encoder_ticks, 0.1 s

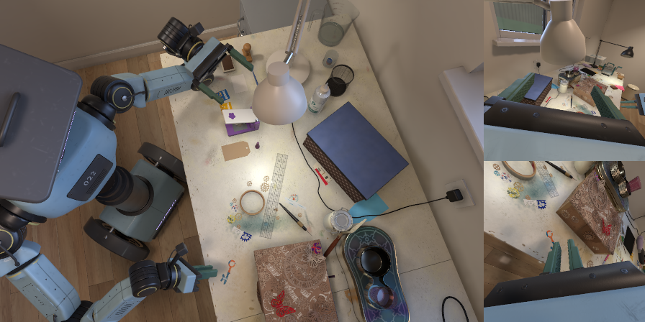R joints 57 26 -47 112 -137 83 -36, 528 -49 127, 61 40 -68, 75 -1 66, 15. L joints 27 49 46 141 -108 91 13, 346 400 374, 98 -16 -7, -16 -98 -7, 110. Torso joints 123. Camera 573 52 1099, -14 23 -96, 86 51 0
2696,2343,1508,3326,495,2988,1639,15,2354,2607,2572,3656,814,3084,2194,110,123

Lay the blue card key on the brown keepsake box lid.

2718,2305,1434,3259,401,3009,1637,8,2354,2606,2573,3655,815,3083,2193,110,123
